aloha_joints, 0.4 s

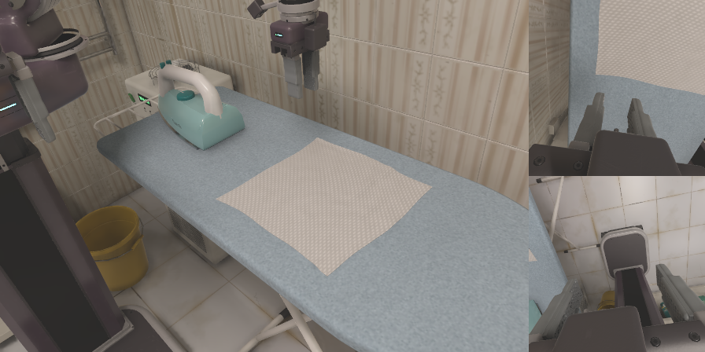R joints -37 23 -2 116 0 44 37, 347 26 1134, 0 0 -100, 0 -100 0, 94. L joints 49 36 17 92 0 35 -49, 336 508 1016, 0 -1 -100, -1 -100 1, 32. Torso joints 822. Camera 830 1 1336, -64 50 -59, 68 73 -11
[0.854, 0.629, 0.300, 1.606, 0.003, 0.613, -0.864, 0.34, -0.637, 0.398, -0.042, 2.026, -0.001, 0.760, 0.638, 1.00, 0.822]

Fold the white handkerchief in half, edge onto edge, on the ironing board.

[0.868, 0.869, 0.319, 1.425, -0.001, 0.526, -0.883, 0.26, -0.638, 0.396, -0.042, 2.029, -0.001, 0.759, 0.638, 1.00, 0.822]
